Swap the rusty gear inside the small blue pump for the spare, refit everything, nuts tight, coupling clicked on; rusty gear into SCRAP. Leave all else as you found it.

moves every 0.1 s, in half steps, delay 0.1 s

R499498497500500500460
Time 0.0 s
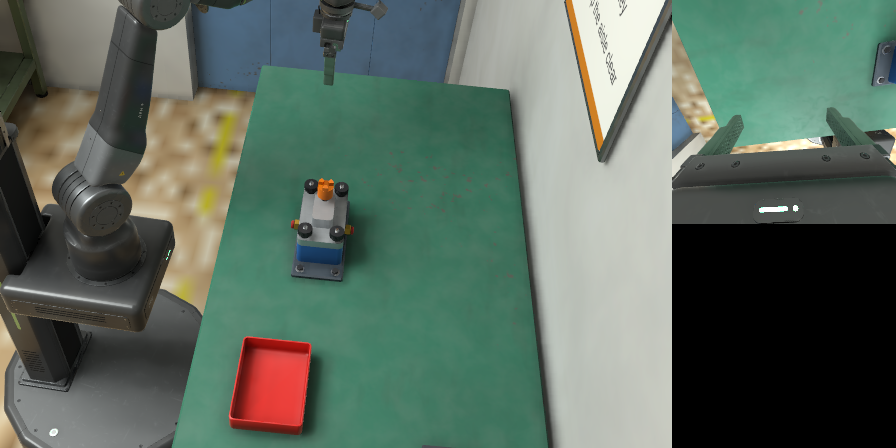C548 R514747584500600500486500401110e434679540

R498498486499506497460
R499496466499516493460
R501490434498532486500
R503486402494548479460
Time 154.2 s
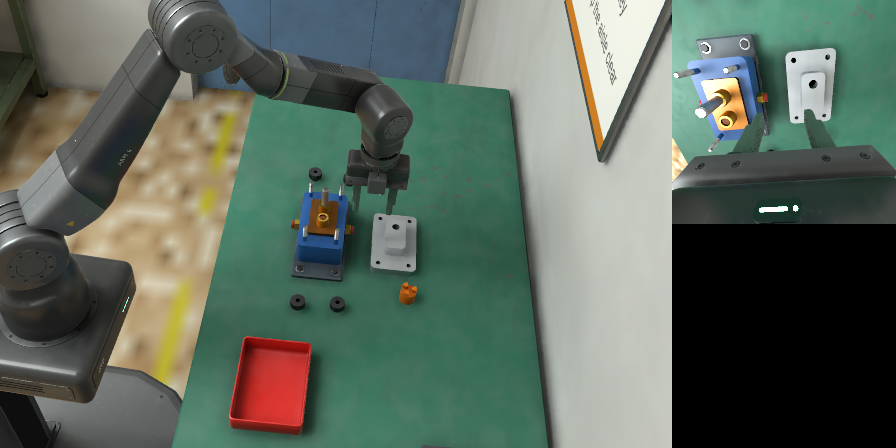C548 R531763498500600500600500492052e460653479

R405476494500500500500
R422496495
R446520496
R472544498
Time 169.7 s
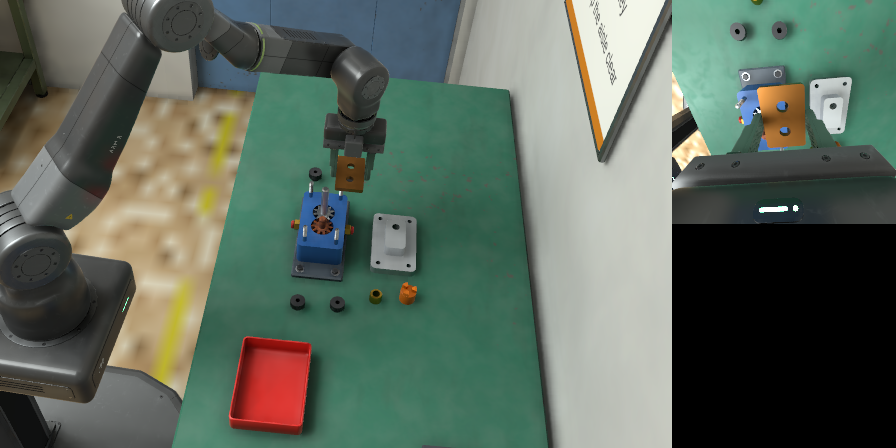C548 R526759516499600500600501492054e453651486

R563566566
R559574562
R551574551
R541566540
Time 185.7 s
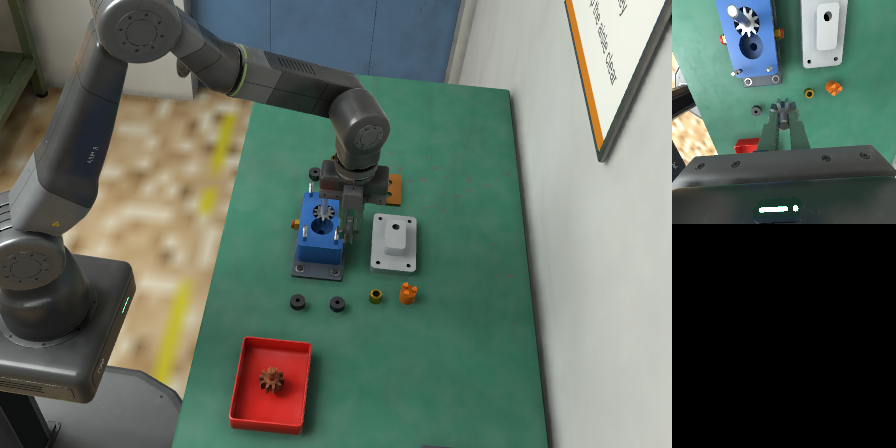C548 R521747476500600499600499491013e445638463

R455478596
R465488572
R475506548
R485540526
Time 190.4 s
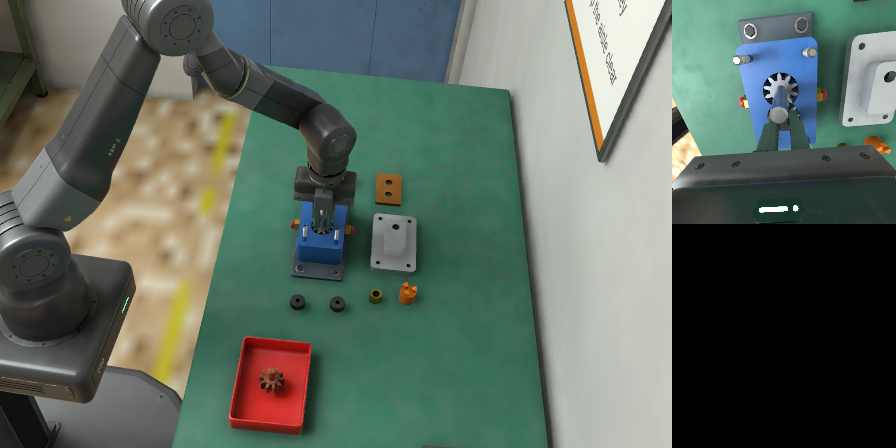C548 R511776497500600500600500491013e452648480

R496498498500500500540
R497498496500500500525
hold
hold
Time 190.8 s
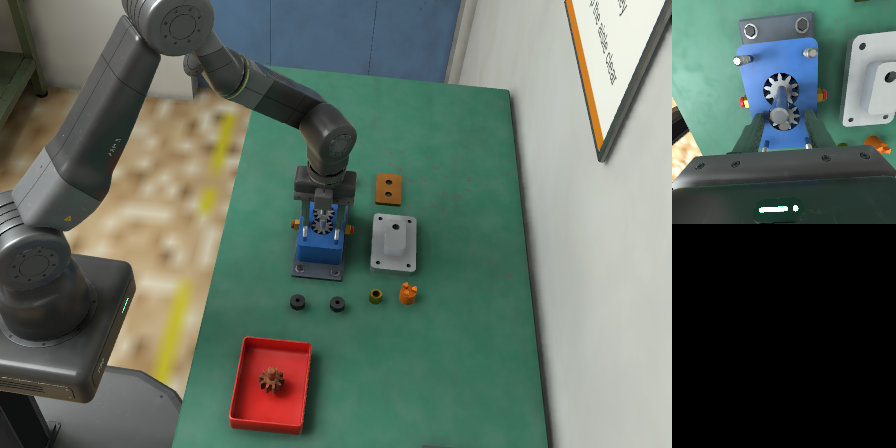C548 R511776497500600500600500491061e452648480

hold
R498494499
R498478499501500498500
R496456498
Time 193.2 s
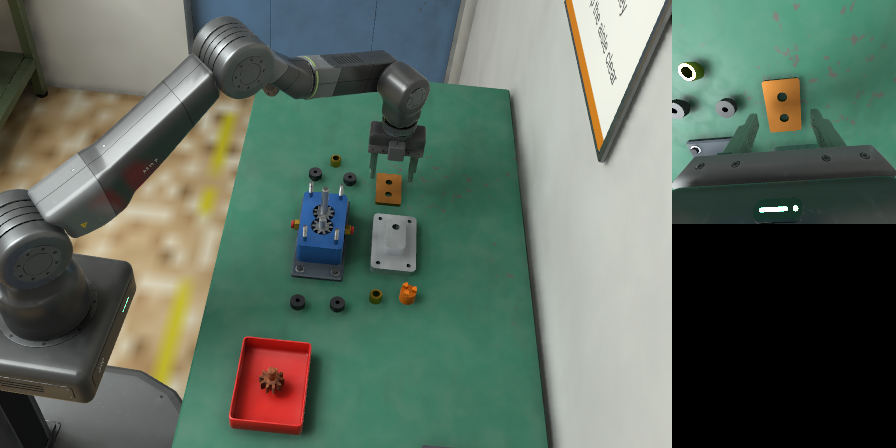C548 R547782538500600500600500491068e471683502

R496534498
R496540498502498501500
R497534496
R499518497500500500500
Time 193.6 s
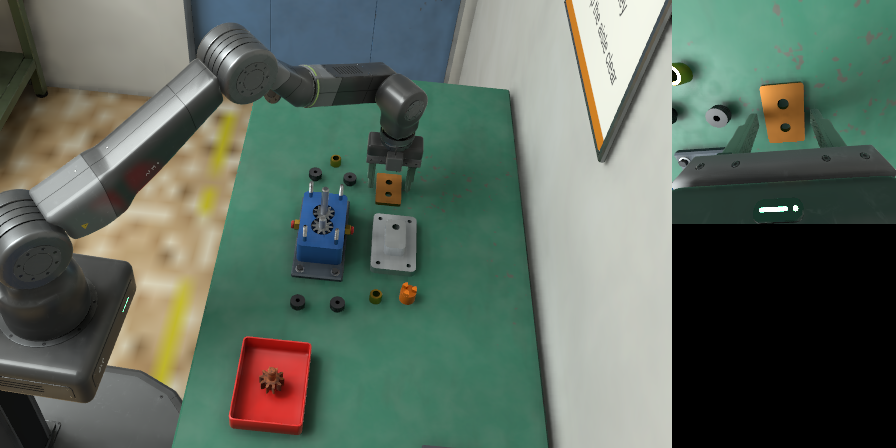C548 R547790538500600500600500492068e472686503

R498508499
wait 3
R498496499500500500460
R498496499500500500460
R498498499500500500460
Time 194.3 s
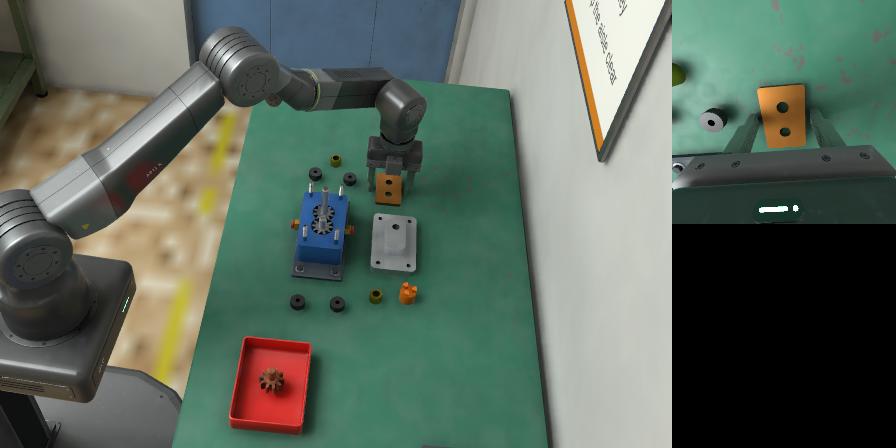C548 R547791538500600500600500492068e473688503

hold
R497498496501500498460
R497498496501500498490
R499488497500500500490
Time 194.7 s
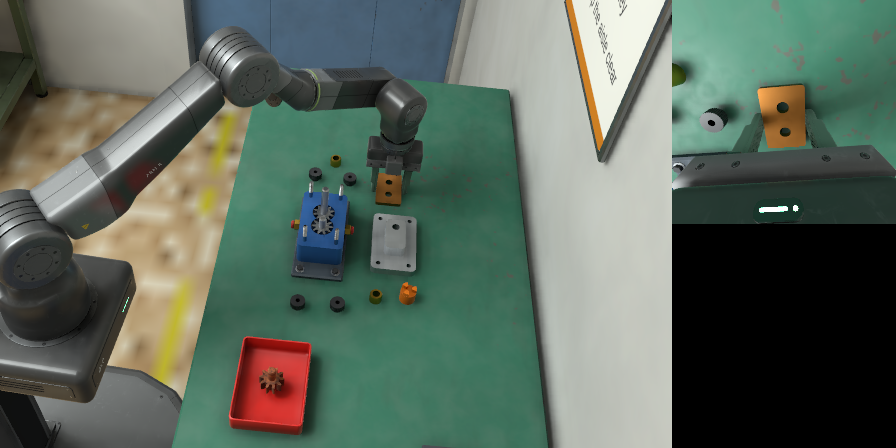C548 R547791538500600500600500492054e473688503

R498468499500500500490
R489442490
R473422473
R458412458
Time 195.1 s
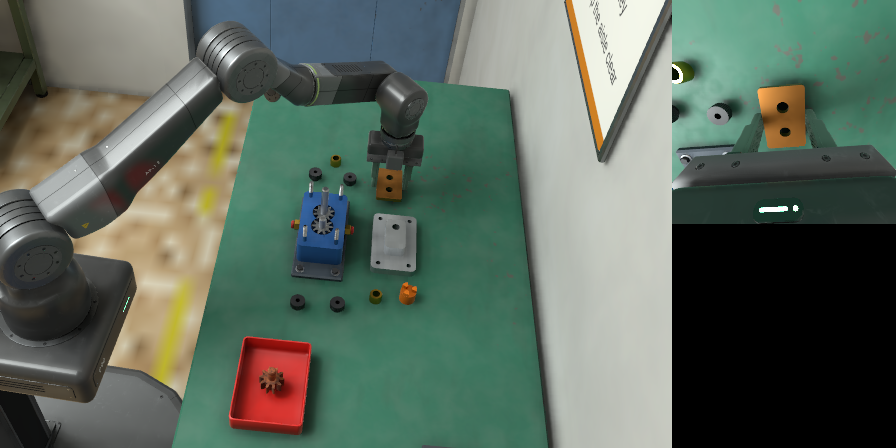C548 R546786537500600500600500492054e471684502

R447412445
R439416437
R433422432
R429432427
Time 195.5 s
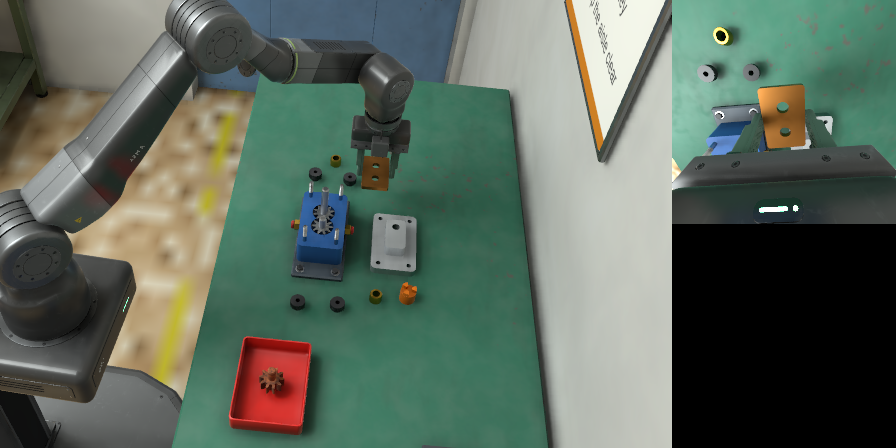C548 R536768526501600500600499492054e461663493

R424444423
R425454426
R429462430
R445480444
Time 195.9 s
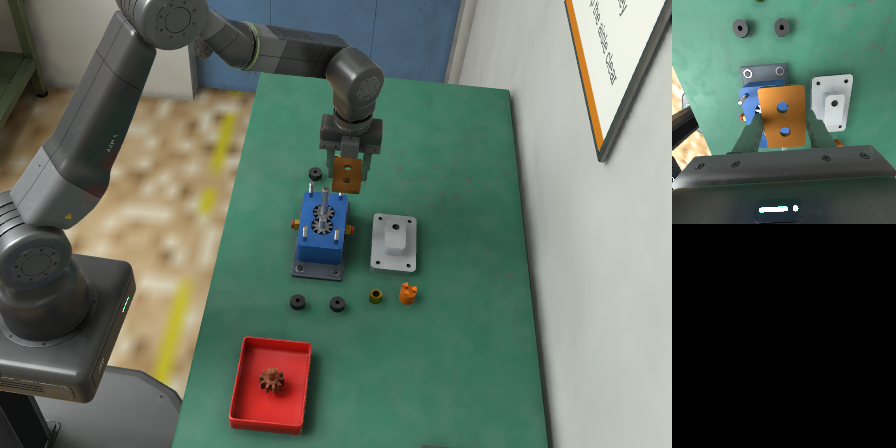C548 R520756510501600500600499492054e448645481

R463502462
R481518480
R491526491500502500500
R496520498
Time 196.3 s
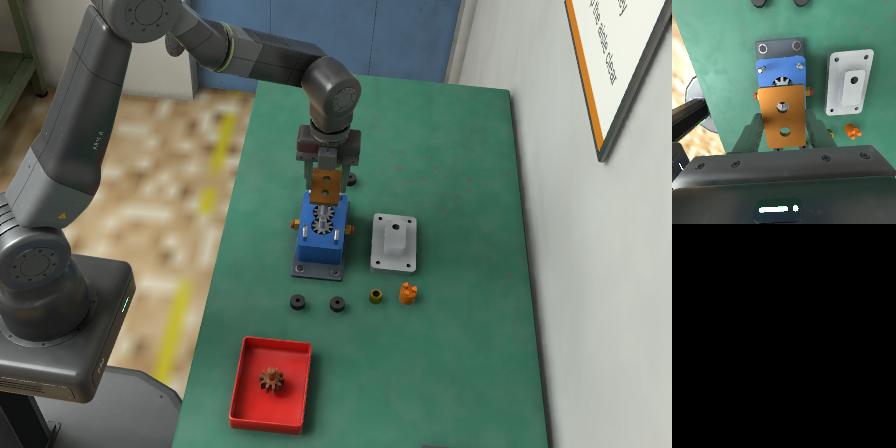C548 R511755502500600500600500492054e442640476

R498508499
hold
hold
R496498498
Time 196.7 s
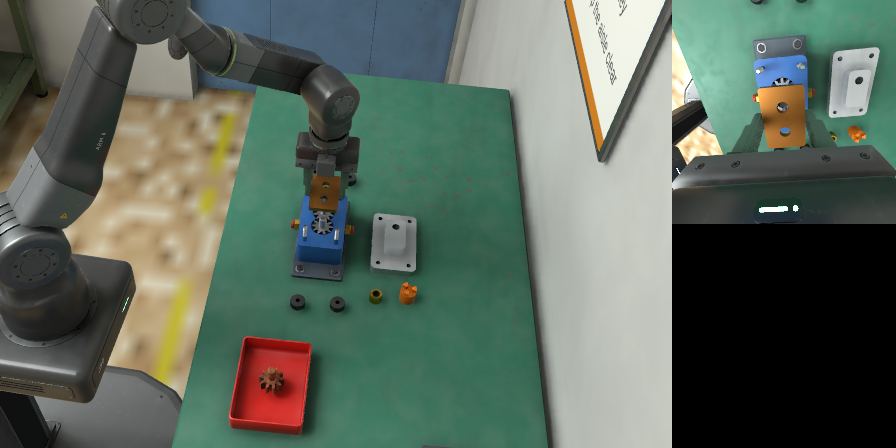C548 R511759502500600500600500491054e443641477

R496502498
R498506499
R498506499
R498506499
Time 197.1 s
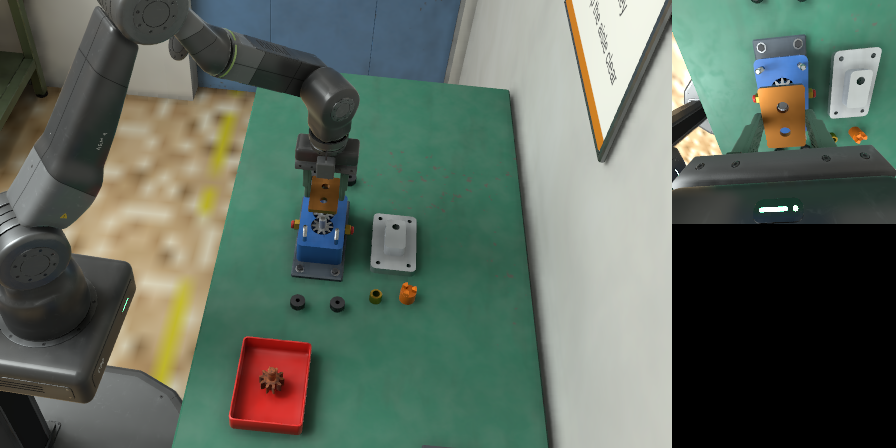C548 R511760502500600500600500491054e444641478

R498506499
R498508499
R498508499
R496508498
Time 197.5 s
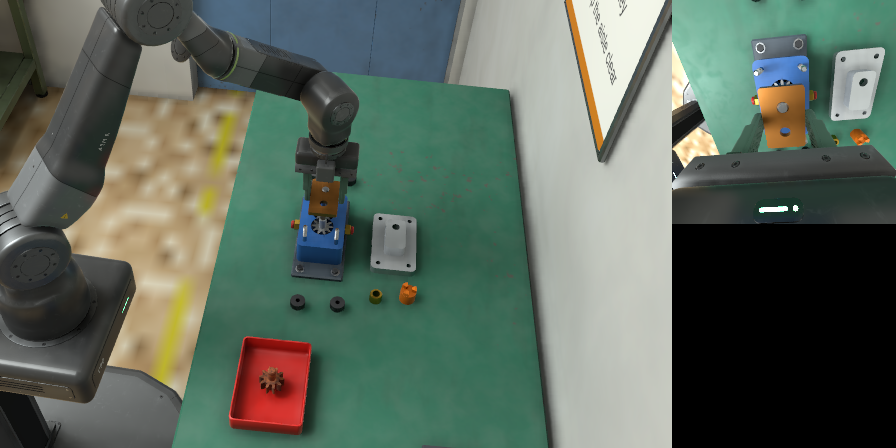C548 R511762502500600500600500491054e445642478

R496508498
R498508499
R498508499
R499506497
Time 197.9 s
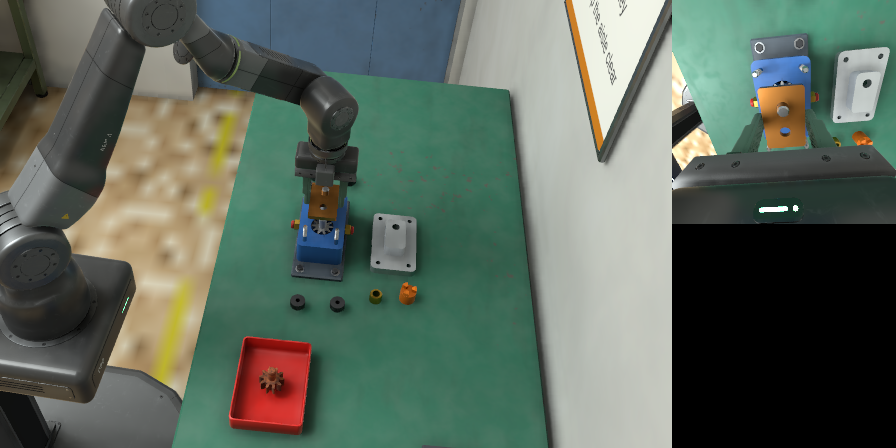C548 R511765502500600500600500491054e446643479

R497506496
R496506498
R498508499
R498508499
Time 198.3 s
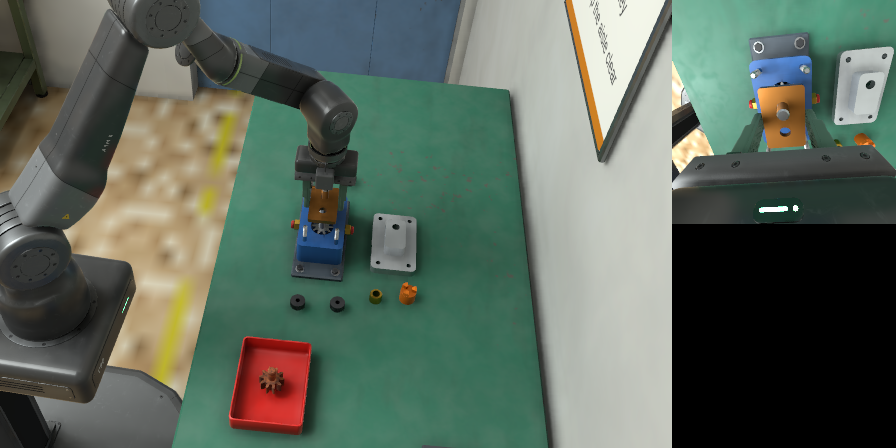C548 R511767502500600500600500491054e447644480

R498508499
R496508498
R497508496
R497506496
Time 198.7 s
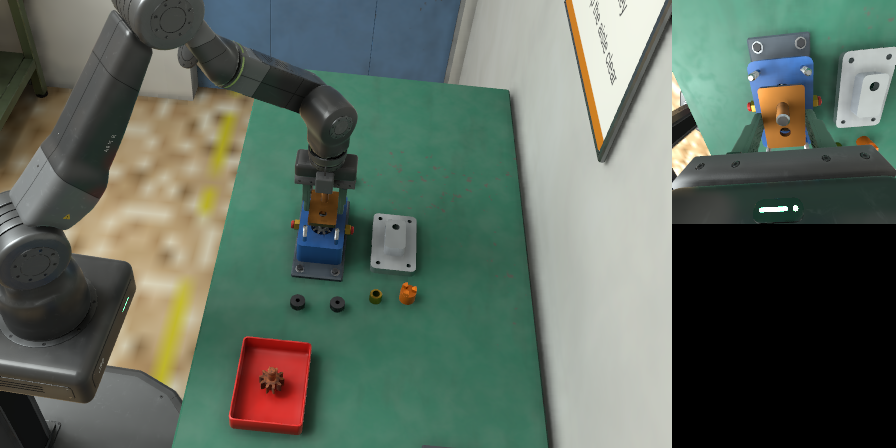C548 R511770502500600500600500491054e448645481

R498506499
R498508499
R498508499
R498508499
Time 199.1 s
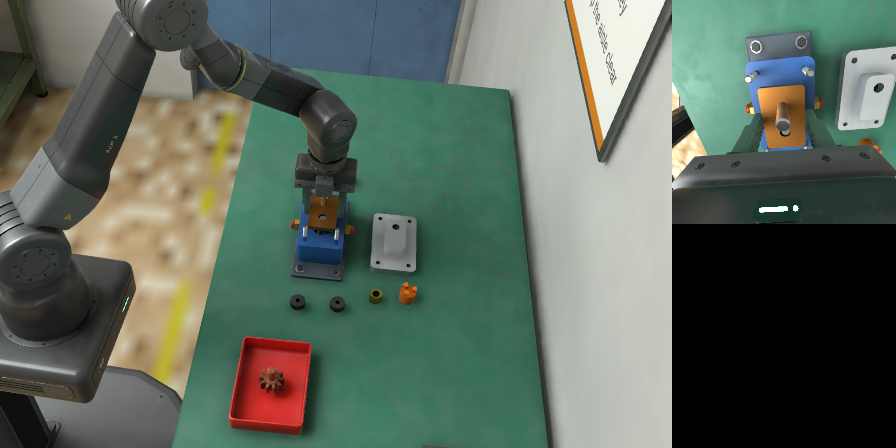C548 R511772502500600500600500491054e450647481

R496508498
R496508498
R498506499
R498506499
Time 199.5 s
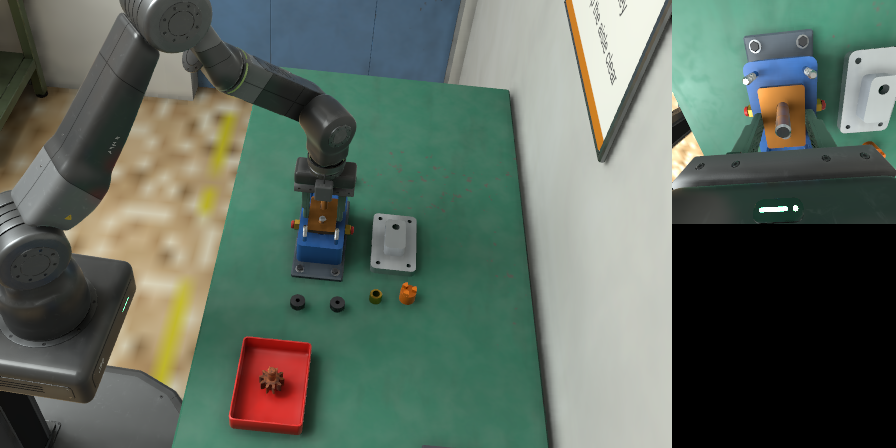C548 R511775502500600500600500491054e451648482

R499506497
R499506497
hold
hold
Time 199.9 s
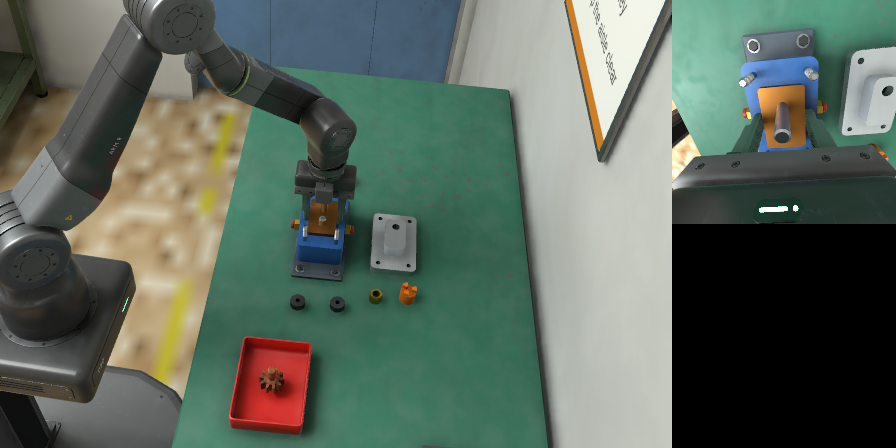C548 R511776502500600500600500491054e452649483

R498496499
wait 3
R499498497500500500512
hold
hold
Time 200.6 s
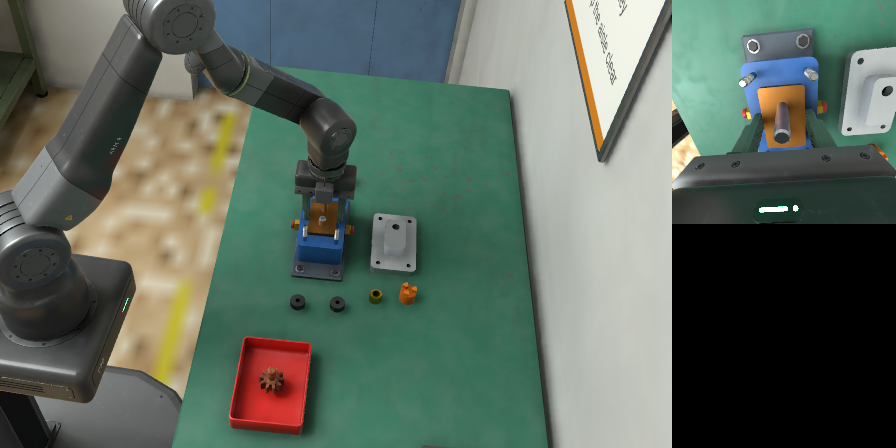C548 R511776502500600500600500491054e452649483

R496498498
hold
hold
R498492499
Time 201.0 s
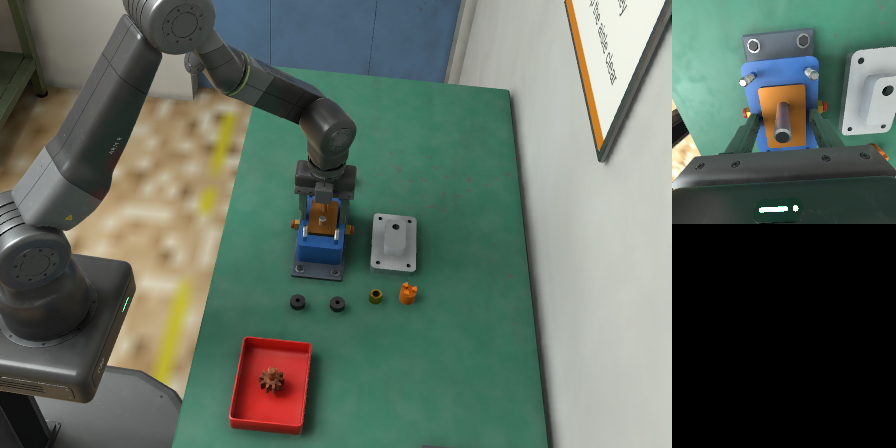C548 R511776502500600500600500491066e452649483

R498474499
R498452499
R498430499
R498426508
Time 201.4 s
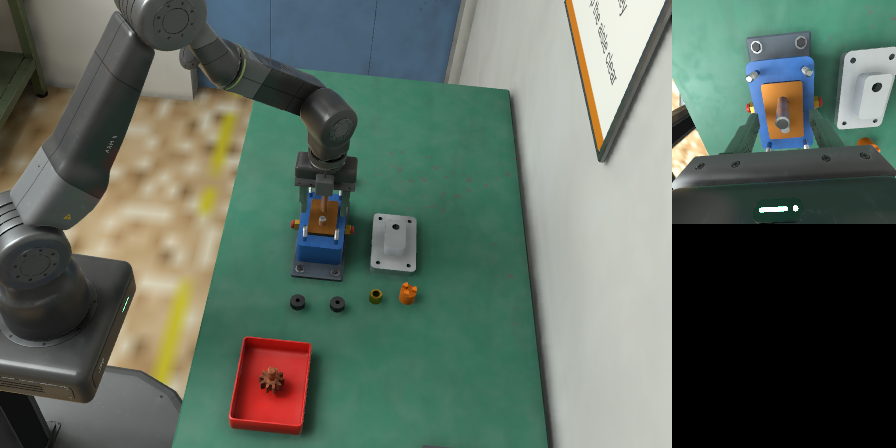C548 R511769502500600500600500491066e449646481

R501448530
R506478556
R510506585
R512526604
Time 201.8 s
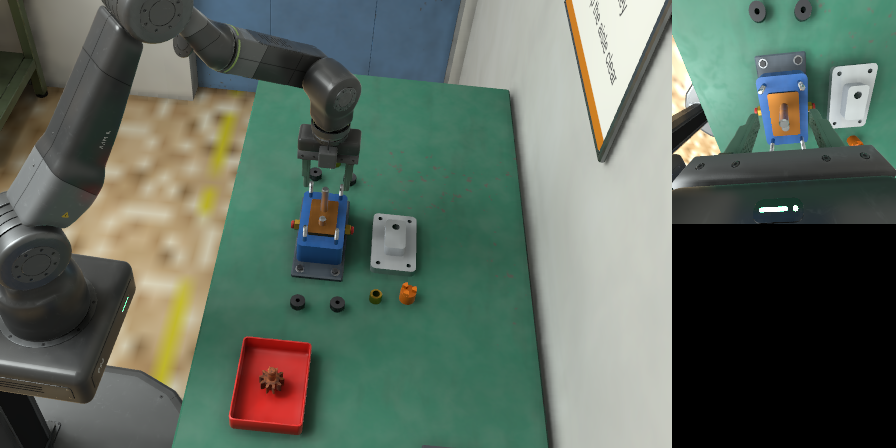C548 R513760511500600500600500491066e445643481

R511540610
R512546608
R511552605
R510554598
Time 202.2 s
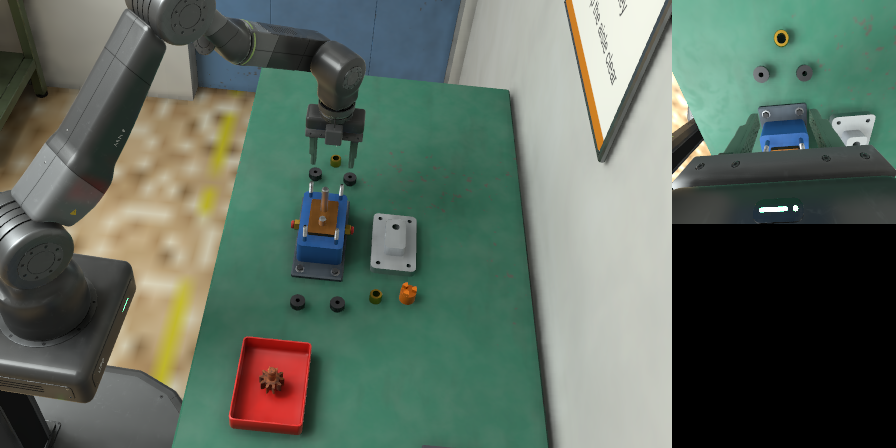C548 R516769535500600499600500491066e450655496

R509550591
R507540577
R506526552
R502514528
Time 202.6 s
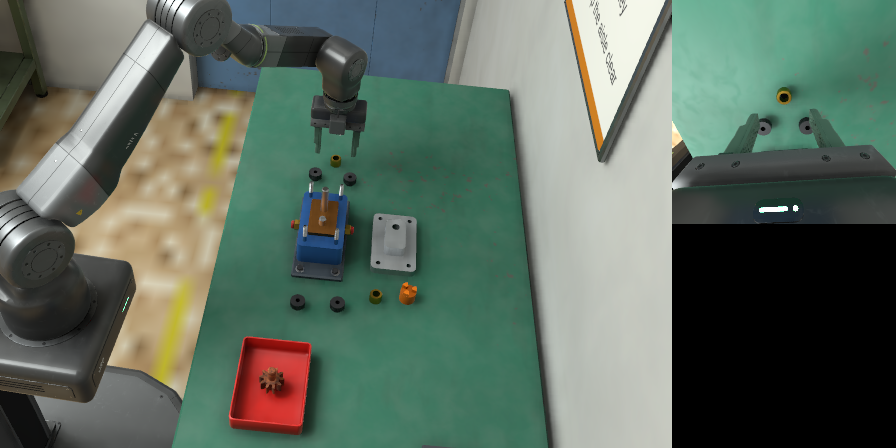C548 R518780554500600499600500491066e454669509

R500504509
hold
hold
R498510499500500500472
R498522499
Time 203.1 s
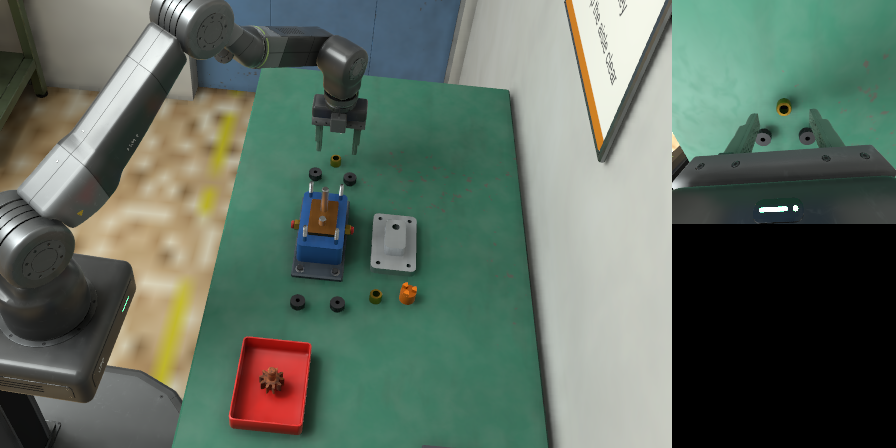C548 R519781556500600500600500491066e454672511

R498534499
R498536499
R498530499
R496518498
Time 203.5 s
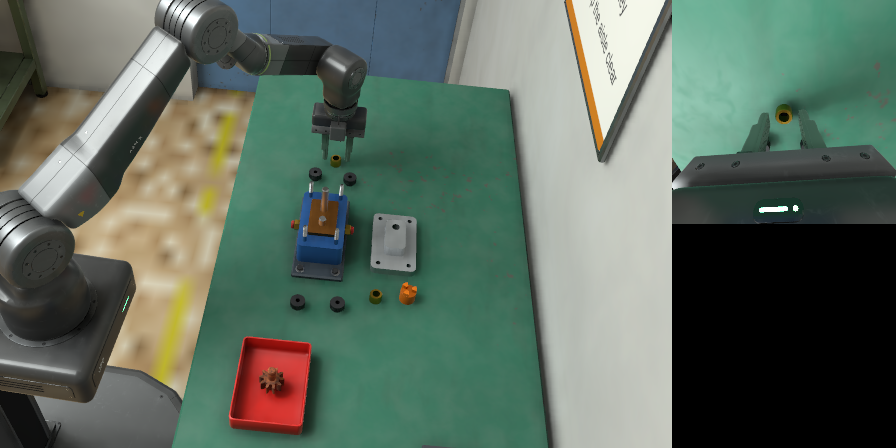C548 R519788556500600500600500491038e456676513

R498506499
hold
hold
hold
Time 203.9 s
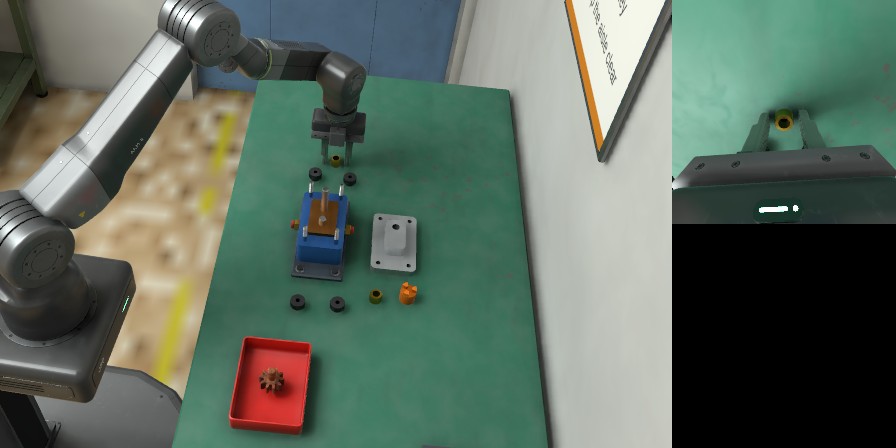C548 R518791556500600500600500491038e457678513

R496498498500500500463
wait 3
R499498497
hold
hold
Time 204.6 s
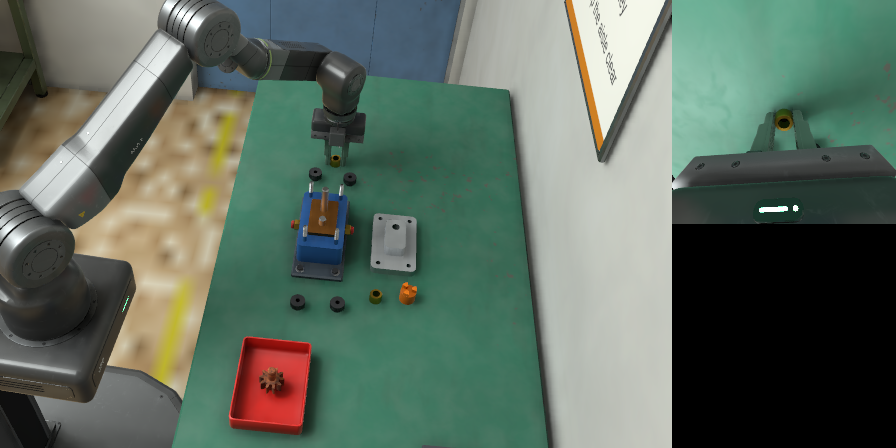C548 R519791556500600500600500491023e457678513

R498498499
R498486499
R498466499
R496448485
R493440459
